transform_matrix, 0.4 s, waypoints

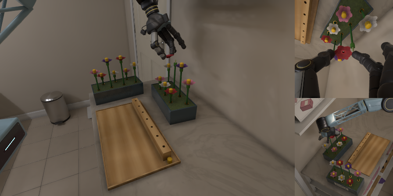R 760 456 279, 28 -35 -90, 78 63 0, 44, tips 0 -36 176, 30 101 173, 0 32 178, -30 100 173. Camera 543 -266 479, 13 85 -51, 98 -18 -5
matrix: -0.561 0.778 0.282 0.760 0.698 0.628 -0.345 0.456 -0.446 0.003 -0.895 0.279; gripper: 0.044; thumb: 0.000 -0.036 0.176; index: 0.030 0.101 0.173; middle: 0.000 0.032 0.178; ring: -0.030 0.100 0.173

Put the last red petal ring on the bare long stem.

matrix: -0.555 0.801 0.226 0.808 0.750 0.599 -0.280 0.442 -0.359 0.015 -0.933 0.281; gripper: 0.029; thumb: 0.000 -0.030 0.175; middle: 0.000 0.024 0.176; ring: -0.030 0.100 0.174
